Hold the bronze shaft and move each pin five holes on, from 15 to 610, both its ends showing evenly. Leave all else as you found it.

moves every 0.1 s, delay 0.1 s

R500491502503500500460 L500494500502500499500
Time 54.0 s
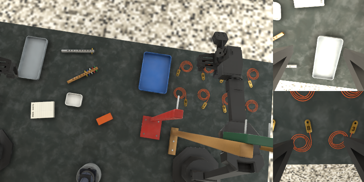C581 R576713305500600499401500510066 L381684295500600499400500510066

R500489498502502500460 L502498500501502499500
R501485492501506500460 L506505501501504498500
R500482483499512501460 L511511502501508497500
R499477475497517501465 L517516502502512495500
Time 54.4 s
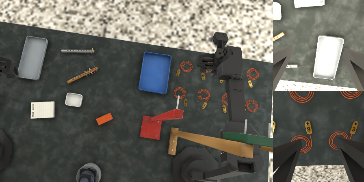C581 R576714304500600497401500513040 L382685295500600499401500512066

R498471466495523500500 L522519503504516494500
R498469459493528499500 L527521503506519492500
R497467453491531498500 L532524504508522491500
R497467450490533497500 L535525504508523490500
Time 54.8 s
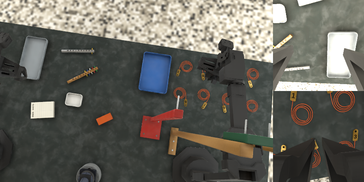C581 R575710294498599488407503538009 L388691296507600503404506529066

R497466449489534496500 L537526504509524490500
R497467449489534494500 L536526505510524490500
R497467449489533493500 L535527504511523491500
R495468449489533492500 L535527503511523491500
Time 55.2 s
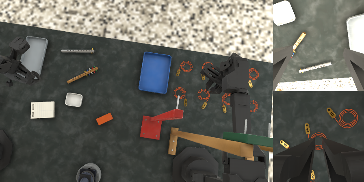C581 R574703279496596474428516568009 L399699298519598509416511554066

R496468448488533491500 L534528501512523492500
R496469448488533490500 L534530499512523492500
R496470448488532489500 L532532498513522493500
R496473449488531489500 L530535497513521494500
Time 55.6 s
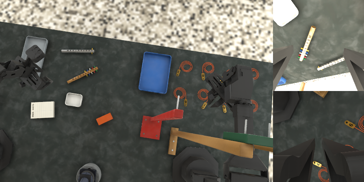C581 R573696264494592460460534585009 L409708299530594515434509575066

R496475452488528489500 L526536496511518496500
R497477456489525489500 L522537496509515497500
R497479462491521490500 L516535497506511499500
R497482468493518491500 L511530498503508500500
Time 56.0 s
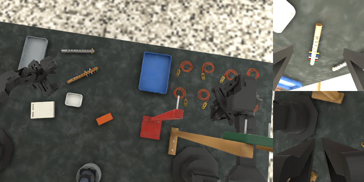C581 R572690250491586449492550586009 L417720298537591519451502587066

R497484474495514492500 L507522499501505501500
R498486480496510494500 L506514501
R499489485498507496500 L505507502
hold
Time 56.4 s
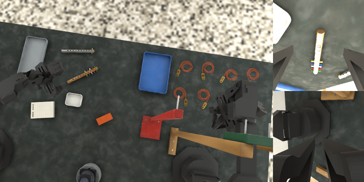C581 R571687243490582444509557582009 L418727298537591518455500590066

hold
hold
R500494494502501499500 L506495503502500498479
R501488484504503494500 L508499505503501498500
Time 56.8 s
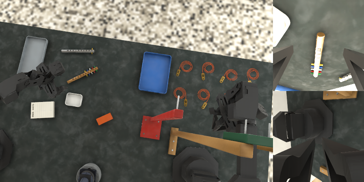C581 R571686242490581443511558581009 L418729297536592517456501590066

R503482470507507489500 L511504506503501498467
R505476452511512482500 L512511508
R505474438515516478500 L514516509503502498500
R500477435518517478500 L511520508502502499500
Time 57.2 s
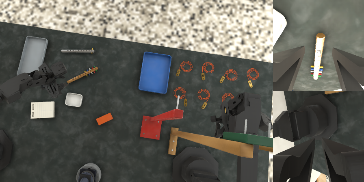C581 R572682233496585448525551582009 L420732298537591518456500590032

R494482440519515481500 L508521504502501499490
R489488455518510488500 L506517503
R488493470514505494500 L505511502
R491496483509502498500
